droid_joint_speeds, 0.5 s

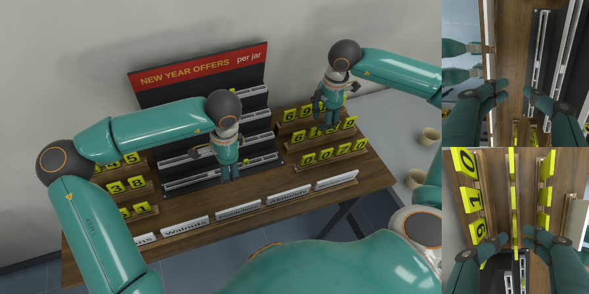R joints 101 84 -62 107 -80 95 48, 488 -300 126, -1 0 -100, -100 1 1, 23, tips 0 -21 145, 12 19 147, -12 19 147. L joints 124 49 -71 113 -74 93 92, 402 27 162, 0 1 -100, 100 -1 0, 24, tips 0 21 145, 12 -20 147, -12 -20 147. Torso joints 387. Base. Camera 56 124 803, 54 -14 -83, -31 -95 -4

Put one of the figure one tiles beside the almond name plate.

[-0.04, -0.01, -0.02, 0.00, -0.03, -0.04, 0.00, 0.82, 0.000, 0.000, 0.000, 0.000, 0.000, 0.000, 0.000, 0.000, 0.000, 0.06, -0.62, -0.12, -0.17, -0.14, -0.15, 0.42, 0.81, 0.000, 0.000, 0.000, 0.000, 0.000, 0.000, 0.000, 0.000, 0.000, 0.004, 0.000, 0.000, 0.000]
